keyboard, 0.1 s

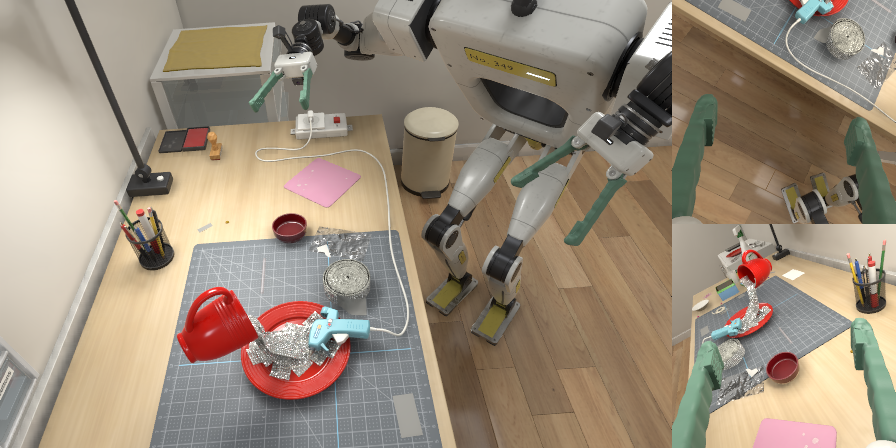R -169 592 1016, -27 23 -94, -93 20 31, 124. L 322 552 574, -56 82 -13, -38 -12 92, 124. Camera 837, -4 70 71, 100 5 0

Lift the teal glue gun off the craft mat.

R> x3
